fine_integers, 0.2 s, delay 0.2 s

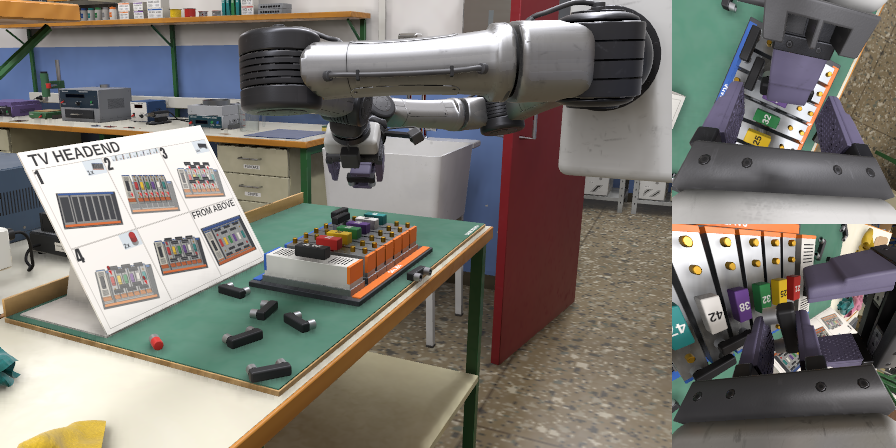R 490 -60 180, -21 74 -64, -17 62 76, 25. L 483 -28 199, 17 -61 -77, -96 -28 1, 75. Base. Camera -74 1098 417, 46 -85 -25, -88 -47 -1
48966,-6006,18026,3733,-27240,-12674,2509,48268,-2834,19920,21083,-15674,7424,7465,0,0,0

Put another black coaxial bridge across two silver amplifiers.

49007,-6122,18031,3663,-27244,-12671,1505,48455,-4126,18331,20839,-15887,7532,7465,1,-9,-4
